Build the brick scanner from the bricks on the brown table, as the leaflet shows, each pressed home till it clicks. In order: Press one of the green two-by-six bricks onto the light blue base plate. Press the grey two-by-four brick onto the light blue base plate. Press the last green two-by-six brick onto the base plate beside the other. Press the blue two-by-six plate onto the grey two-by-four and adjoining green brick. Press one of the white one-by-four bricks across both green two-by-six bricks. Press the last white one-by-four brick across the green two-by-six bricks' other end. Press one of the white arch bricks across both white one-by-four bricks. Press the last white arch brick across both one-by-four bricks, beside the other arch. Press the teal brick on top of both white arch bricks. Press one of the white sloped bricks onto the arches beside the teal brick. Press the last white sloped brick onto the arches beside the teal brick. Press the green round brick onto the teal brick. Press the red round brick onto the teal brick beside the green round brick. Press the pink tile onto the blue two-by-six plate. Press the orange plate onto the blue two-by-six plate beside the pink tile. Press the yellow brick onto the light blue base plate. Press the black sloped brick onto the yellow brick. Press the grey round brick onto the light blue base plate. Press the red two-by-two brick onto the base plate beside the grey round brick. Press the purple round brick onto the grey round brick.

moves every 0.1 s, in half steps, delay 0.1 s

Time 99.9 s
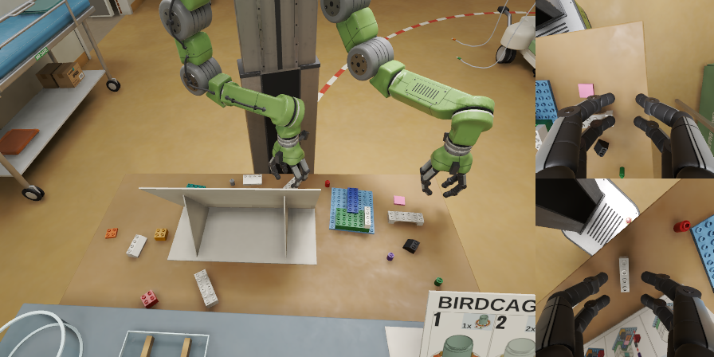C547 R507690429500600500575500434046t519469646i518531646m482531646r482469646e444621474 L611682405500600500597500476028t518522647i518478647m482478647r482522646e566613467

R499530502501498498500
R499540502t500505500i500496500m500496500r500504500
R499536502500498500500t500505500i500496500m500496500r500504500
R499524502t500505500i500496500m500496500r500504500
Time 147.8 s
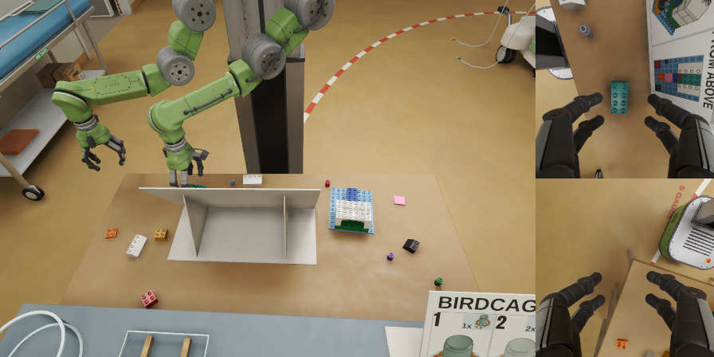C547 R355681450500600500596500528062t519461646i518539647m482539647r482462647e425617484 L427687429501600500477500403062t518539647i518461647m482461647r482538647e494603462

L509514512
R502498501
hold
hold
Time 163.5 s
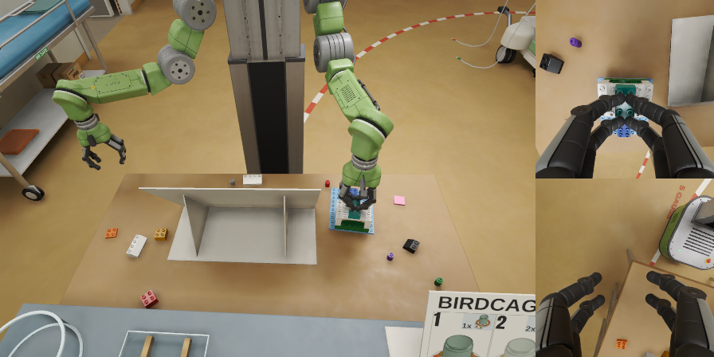C547 R355681451500600500596500528062t519461646i518539647m482539647r482462647e425617484 L551678392500600499402500519000t519508646i518493646m482493646r482508646e541608468

L502508504t500501500i500499500m500498501r500500501
Lt499501499i500498499m500497500
Li500497499m500496500
L502506504t499501499m500495500
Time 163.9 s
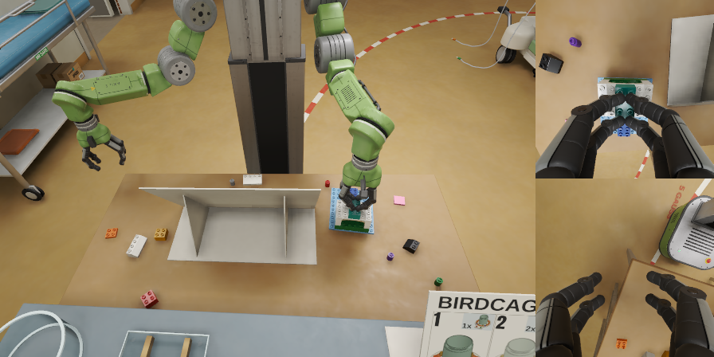C547 R356681450500600500596500528062t519461646i518539647m482539647r482462647e425617484 L551678392500600500402500519000t519508646i518493646m482493646r482508647e541608468

Li500499500m500497500r500501500
L503496502i500501500m500501500r500501500
L503488500
L503478500t501502500i500498500m500499500r500504500
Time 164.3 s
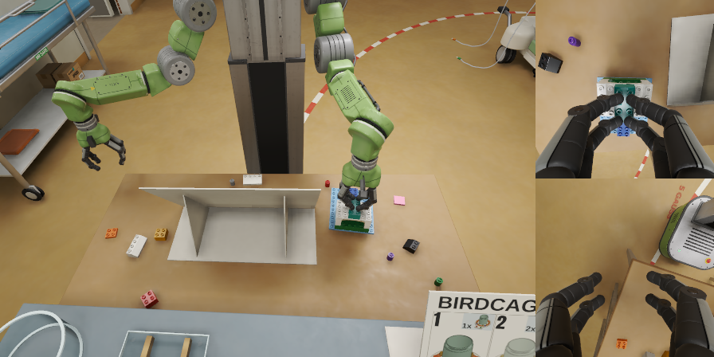C547 R356681450500600500596500528062t519461646i518539647m482539647r482462647e425617484 L551678393500600500402500518002t518509645i518491646m482490646r482507646e541608468

L499474504t501508501i500492500m500492500r500509500
L491474518t500513501i500486501m500487501r500514501
L480480532t500517501i500483501m500483501r500517501
L466494557t500517500i500482500m500482500r500518500
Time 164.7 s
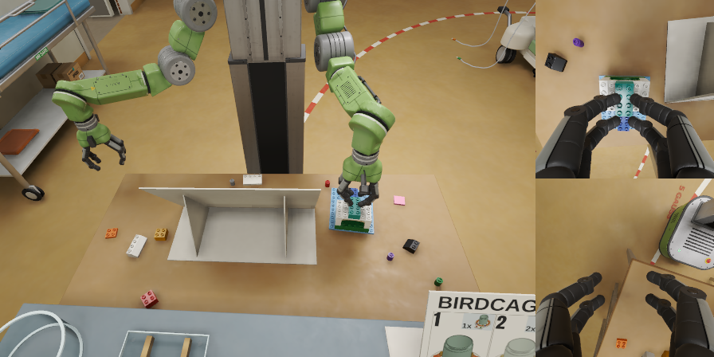C547 R356680450500600500596500528062t519461646i518539647m482539647r482462647e425617484 L550673393500600500402500518016t518517646i518484646m482484646r482515646e541607470

L448508576t500517500i500482500m500481500r500519500
L427520587t500517500i500481500m500481500r500519500
L411524585502498501500t500518500i500481500m500481500r500519500
L402526573502486501500t500516500i500483500m500483500r500517500
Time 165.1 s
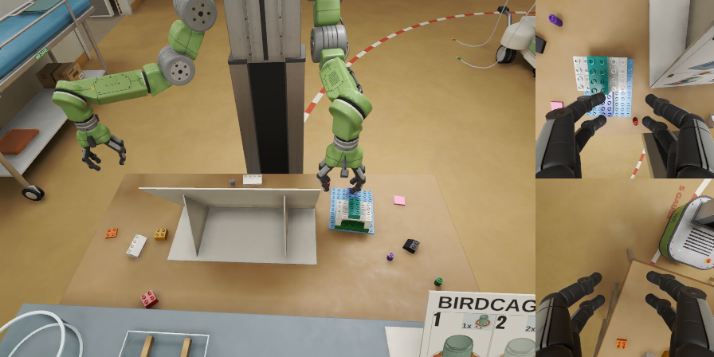C547 R356681450500600500596500528062t519461646i518539647m482539647r482462647e425617484 L539674407500600500402500518061t518539647i518462647m482462647r482538647e539608485

L402524558500468503500
L420520541500444503500
L443514527500422503500
L456510517500410503500
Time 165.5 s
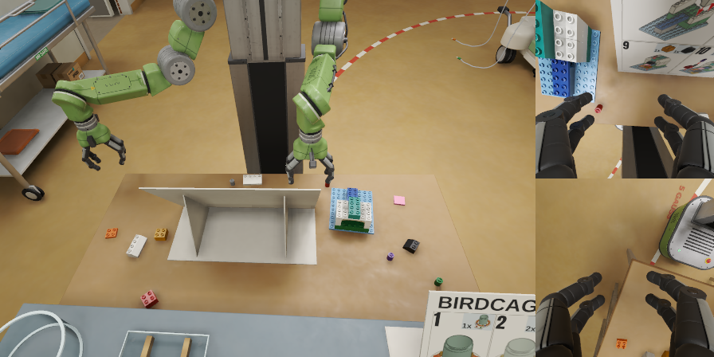C547 R356681450500600500596500528062t519461646i518539647m482539647r482462647e425617484 L520678420500600500400500497092t518554647i518446647m482446647r482554647e541610494

L461508515502408501500
L461506515500408500500
L462508516500408500500
L461508515499408502500
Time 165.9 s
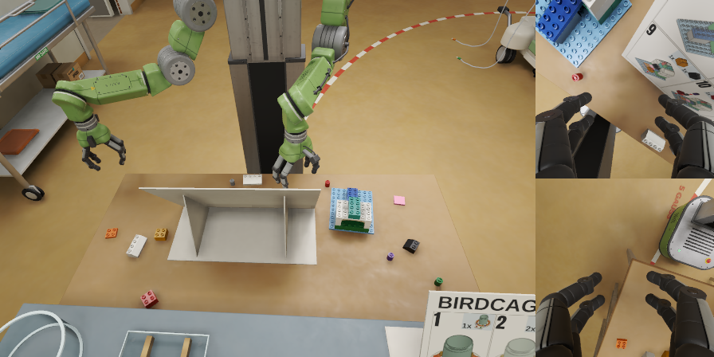C547 R356681450500600500596500528062t519461646i518539647m482539647r482462647e425617484 L511680423501600500423500437093t518555647i518446647m482445647r482554647e542612493

L461508515500410503500
L461508515499410502500
L462508516500408500500
L461508515502408501500
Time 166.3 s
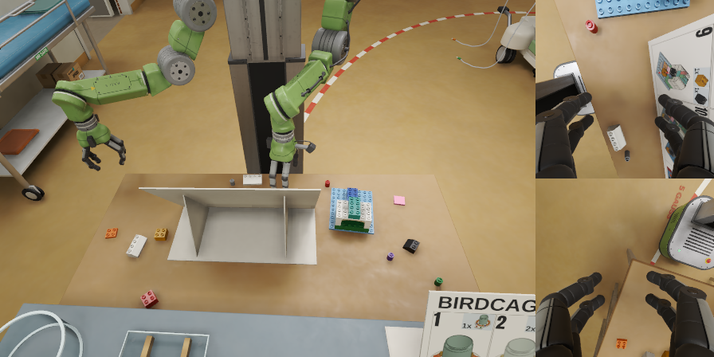C547 R356681450500600500596500528062t519461646i518539647m482539647r482462647e425617484 L502682426500600500477500403093t518555647i518446647m482445647r482554647e543614492

L462506513500408503500
L463508514499408502500
L462508516500408500500
L461508515502410501500
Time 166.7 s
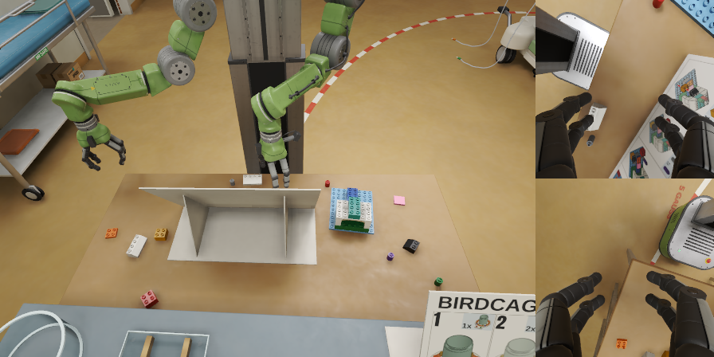C547 R356681450500600500596500528062t519461646i518539647m482539647r482462647e425617484 L494684429500600499542499409093t518555647i518446647m482445647r482554647e542617489

L462508513500410503500
L462508513499410502500
L463508514500412500500
L461510515502424501500
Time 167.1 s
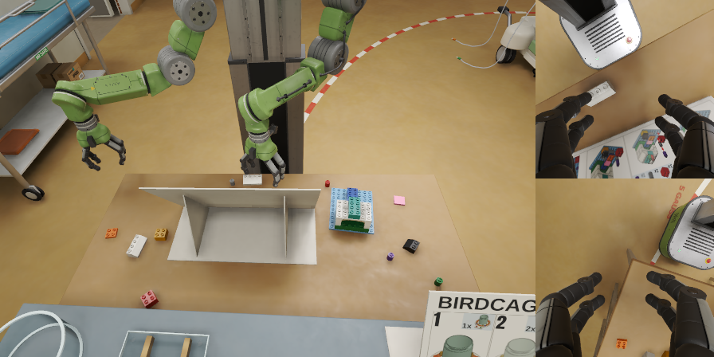C547 R356681450500600500596500528062t519461646i518539647m482539647r482462647e425617484 L486686431501600500588499453093t518555647i518446647m482445647r482554647e540618486

L461512515500438503500
L467518513499462502500
L477520510500482500500
L488514506
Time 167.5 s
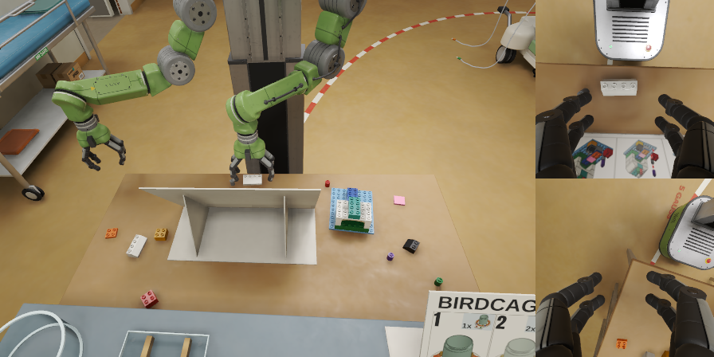C547 R356681450500600500596500528062t519461646i518539647m482539647r482462647e425617484 L477689434501600500600499495093t518555647i518446647m482445647r482554647e537620483

hold
hold
hold
hold
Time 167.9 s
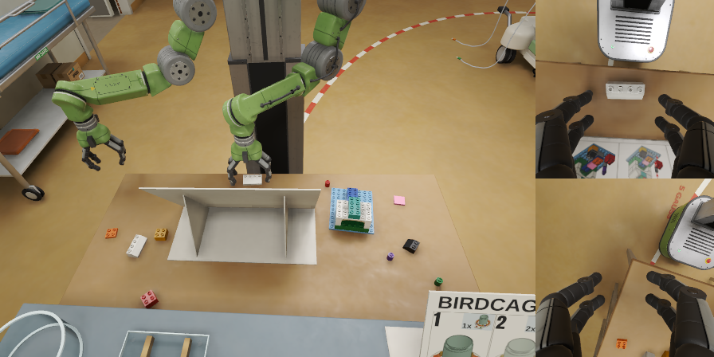C547 R356681450500600500596500528062t519461646i518539647m482539647r482462647e425617484 L476691435501600500600499498093t518555647i518446647m482445647r482554647e535620482

L503518500t500496500i500502500m500501500r500499500
L503538500t500490500i500508500m500507500r500493500
L504542501t500488500i500511500m500510500r500489500
L503530500i500511500m500511500r500489500
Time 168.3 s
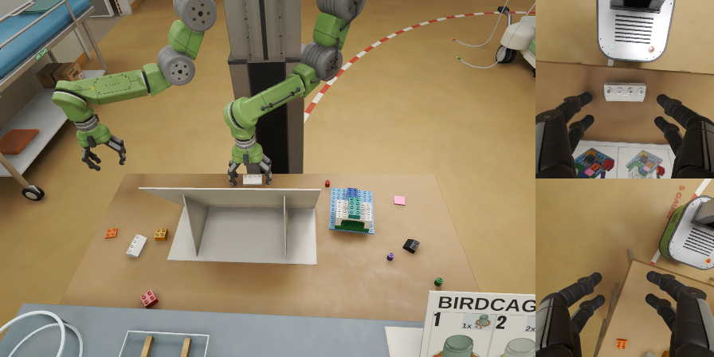C547 R356681450500600500596500528062t519461646i518539647m482539647r482462647e425617484 L476694435501600500600499498086t518550647i518448647m482447647r482553647e535620482

L503516502t500495500i500512500m500511500r500489500
Lt500497500i500512500m500511500r500489500
Lt500496500i500512500m500512500r500488500
Lt500493500i500512500m500512500r500488500
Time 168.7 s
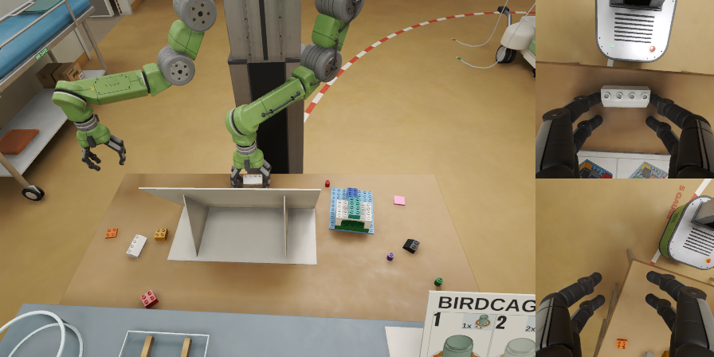C547 R356681450500600500596500528062t519461646i518539647m482539647r482462647e425617484 L476699434501600500600499498063t518541647i518463647m482461647r482539647e535621482

Lt500501500i500499500m500513500r500487500
Lm500513499r500487499
Lt500495499i500508498m500506498r500494498
Lt500484497i500523494m500515494r500485494
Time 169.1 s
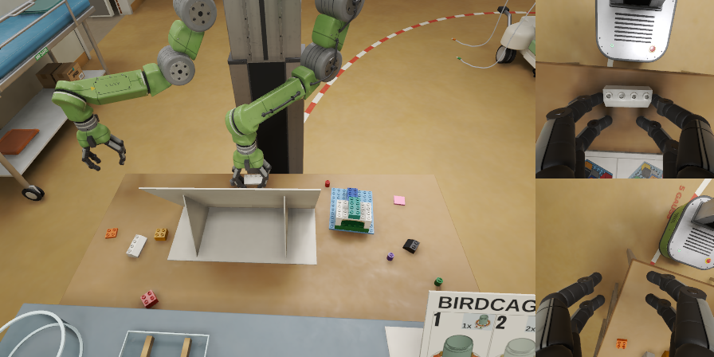C547 R356681450500600500596500528062t519461646i518539647m482539647r482462647e425617484 L476699434501600500600499498063t518542647i518464647m482476647r482523647e535621482

Lt500475495i500535489m500524489r500476489
Lt500473494i500538487m500525488r500475488
L502496501t500471493i500540486m500517492r500483492
L506482499m500512495
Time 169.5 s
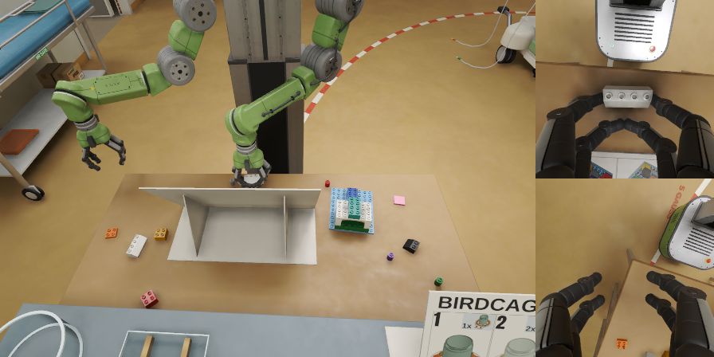C547 R356681450500600500596500528062t519461646i518539647m482539647r482462647e425617484 L476699434501600500600499498057t518540646i518467646m482494639r482505639e535621482

L514464495499502502500
L537456488500512500500r500488494
L562456482500526500500
L587460474500550500500
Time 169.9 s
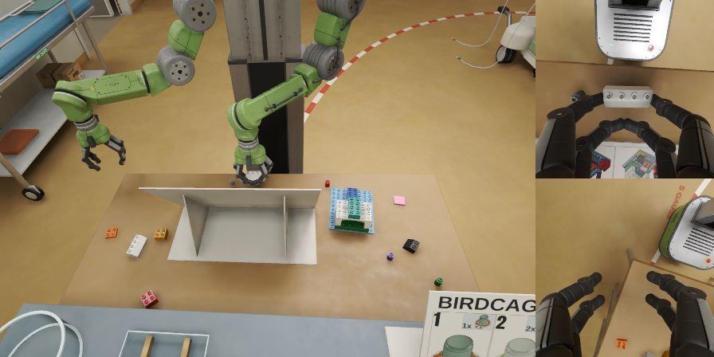C547 R356681450500600500596500528062t519461646i518539647m482539647r482462647e425617484 L479693433500600500600500494057t518540646i518467646m482494640r482505640e537620483

L600464469500572500500
L608468465501584498500
L608470463500588497500
L608472460498588499500
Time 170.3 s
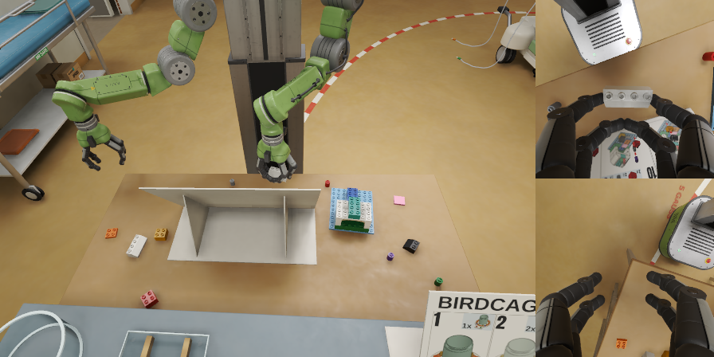C547 R356681450500600500596500528062t519461646i518539647m482539647r482462647e425617484 L498685427499600500587501451057t518540646i518467646m482494640r482505640e542618490

L606470456498588499500
L603470449500588497500
L598470442500586497500
L584472431500584497500
